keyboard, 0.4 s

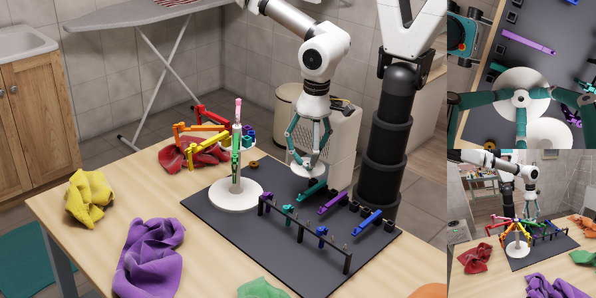R 211 675 988, 0 100 0, -83 0 -55, 22, tips 0 -18 199, 14 9 198, -14 8 198. Base. Camera 803, 0 54 84, 100 0 0

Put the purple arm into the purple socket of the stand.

> d34 r8 s82 q9 x15 middle 1 0 0
